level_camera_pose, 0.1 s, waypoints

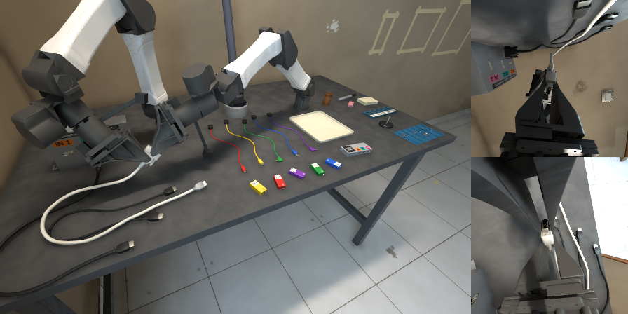R -212 345 429, 56 82 -12, 35 -36 -87, 14. L -192 337 440, -82 31 -48, 38 -34 -86, 14. Camera 437, 2 62 78, 100 -3 0
R447586357556582488535464413014 L452584360418531452538466414014

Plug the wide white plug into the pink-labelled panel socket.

R447586357556582488535464413004 L452584360418531452538467414041
